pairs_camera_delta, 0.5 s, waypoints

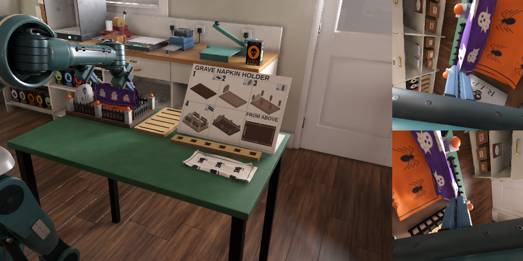R -296 -195 1594, 26 46 85, 34 -87 36, 2. L -477 -234 1665, 25 46 85, -34 87 -36, 2. Base. Camera 634, 2 -91 -42

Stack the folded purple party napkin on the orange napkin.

R: position x=-16 y=+55 z=-10 rotation rx=-11.7 ry=-2.6 rz=+4.9 grip=-2 | L: position x=-20 y=+56 z=-17 rotation rx=-12.7 ry=-2.9 rz=+5.6 grip=-2 | base forward=+0 left=+0 turn_left=+0.0
